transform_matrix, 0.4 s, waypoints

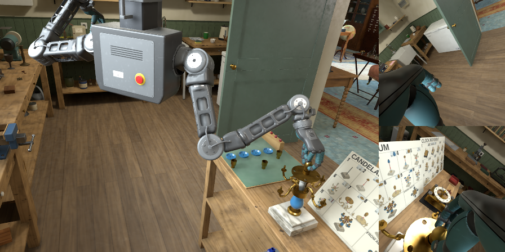R 21 -726 285, 1 0 -100, -66 -75 0, 20, tips 16 28 124, 24 64 126, 6 63 125, -10 43 56. L 325 501 572, 0 0 -100, -100 0 0, 96, tips 15 12 123, 21 -106 124, 4 -106 125, -13 -107 122. Base. Camera -964 -666 861, 81 36 -46, 43 -90 6
right matrix: 0.753 -0.658 0.006 0.021 -0.658 -0.753 -0.003 -0.726 0.006 -0.002 -1.000 0.285; gripper: 0.020; thumb: 0.016 0.028 0.124; index: 0.024 0.064 0.126; middle: 0.006 0.063 0.125; ring: -0.010 0.043 0.056
left matrix: -0.001 -1.000 0.000 0.325 -1.000 0.001 0.001 0.501 -0.001 0.000 -1.000 0.572; gripper: 0.096; thumb: 0.015 0.012 0.123; index: 0.021 -0.106 0.124; middle: 0.004 -0.106 0.125; ring: -0.013 -0.107 0.122
base: 0.000 0.000 0.000

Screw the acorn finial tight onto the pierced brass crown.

right matrix: 0.995 -0.096 0.004 0.021 -0.096 -0.995 0.002 -0.726 0.004 -0.002 -1.000 0.285; gripper: 0.029; thumb: 0.015 0.024 0.124; index: 0.025 0.069 0.126; middle: 0.006 0.069 0.125; ring: -0.010 0.042 0.056
left matrix: 0.000 -1.000 0.000 0.325 -1.000 0.000 0.001 0.501 -0.001 0.000 -1.000 0.572
